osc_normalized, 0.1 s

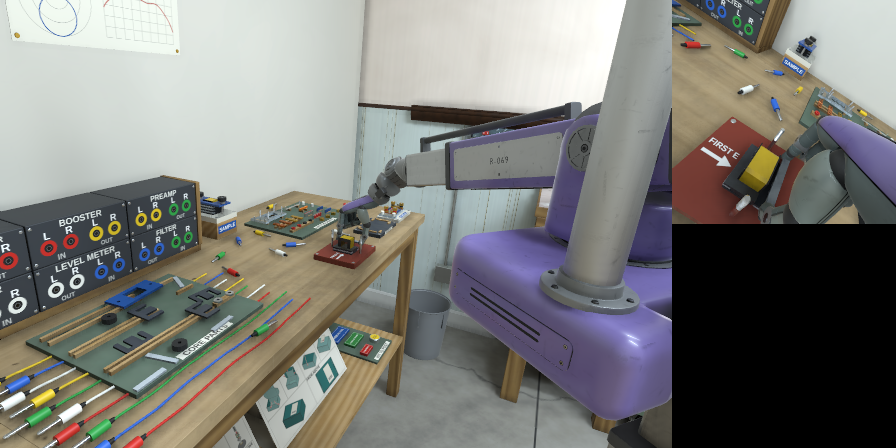R 719 83 41, -11 12 -99, 74 67 0, 29, tips 15 13 122, 15 80 123, 7 32 70, -8 29 64, -17 31 57. Base. Camera -312 568 466, 87 -37 -32, -38 -92 5

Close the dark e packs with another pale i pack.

[0.000, 0.000, 0.000, 0.000, 0.000, 0.000, 0.71, 0.000, 0.000, 0.000, 0.000, 0.000, 0.000, 0.000, 0.000, 0.000, 0.000, 0.000, 0.000, 0.000, 0.000, 0.000, 0.000, 0.000, 0.000]
